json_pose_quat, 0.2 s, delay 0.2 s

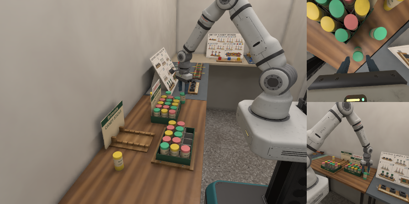R 447 -301 89, 0 0 -100, 63 -78 0, 50. Base. Camera 441 801 569, 16 -88 -45, -99 -16 -4
{"arm": {"position": [0.447, -0.301, 0.089], "rotation": [0.001, 0.943, 0.333, 0.000], "gripper": 0.050}, "base": [0.000, 0.000, 0.000]}

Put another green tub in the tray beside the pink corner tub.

{"arm": {"position": [0.448, -0.301, 0.059]}}
